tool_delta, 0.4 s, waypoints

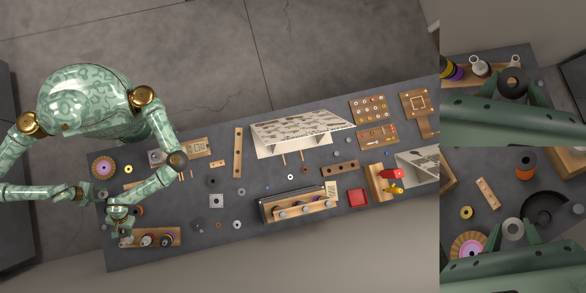R -575 1326 -80, 53 84 -9, -16 0 -99, 44. L -428 1211 -238, -15 76 -64, -97 0 23, 56. Base. Camera 1405, 1 99 12, 100 -1 0

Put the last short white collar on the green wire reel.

R500500500500500500490 L539500539499518500490 B500500500
